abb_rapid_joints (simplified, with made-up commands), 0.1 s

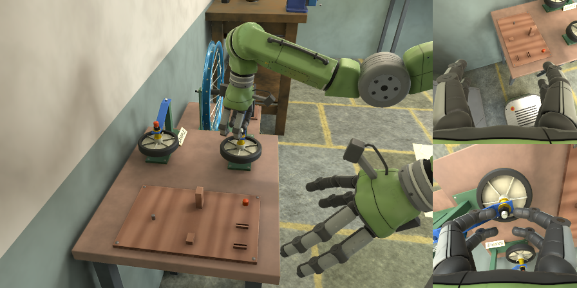R joints 9 -18 68 56 45 -127 -41, 500 -266 855, 8 -2 -100, 21 98 0, 25, tips 18 -21 131, 18 21 131, -18 20 130, -18 -20 130. L joints -14 -67 37 140 21 -76 107, 341 133 957, 69 -17 -70, -28 -96 -5, 126, tips 18 74 147, 18 -74 147, -18 -74 147, -18 74 147. Torso joints 706. Base. Camera 420 490 1333, 14 -82 -56, -99 -17 -1
T_ROB_R: MoveAbsJ [9.0,-17.8,68.3,56.2,44.8,-127.3,-41.5], v10, fine, tool0;
T_ROB_R: g_MoveTo 25.5;
T_ROB_R: Set_thumb [17.9,-20.8,130.7];
T_ROB_R: Set_index [18.4,20.7,131.1];
T_ROB_R: Set_middle [-18.4,19.7,130.2];
T_ROB_R: Set_ring [-18.4,-19.9,130.2];
T_ROB_L: MoveAbsJ [-13.7,-67.5,36.7,140.5,21.4,-75.8,107.2], v10, fine, tool0;
T_ROB_L: g_MoveTo 126.1;
T_ROB_L: Set_thumb [18.4,74.0,146.6];
T_ROB_L: Set_index [18.4,-74.1,146.5];
T_ROB_L: Set_middle [-18.4,-74.1,146.5];
T_ROB_L: Set_ring [-18.4,74.1,146.5];
Set_torso [705.9];
Set_base [0.0,0.0,0.0];

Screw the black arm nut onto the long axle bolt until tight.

T_ROB_R: MoveAbsJ [9.2,-16.7,65.8,58.4,47.9,-129.1,-62.3], v100, fine, tool0;
T_ROB_R: g_MoveTo 25.8;
T_ROB_R: Set_thumb [17.9,-21.3,130.7];
T_ROB_R: Set_index [18.4,21.4,131.1];
T_ROB_R: Set_middle [-18.4,20.1,130.3];
T_ROB_R: Set_ring [-18.4,-19.7,130.1];
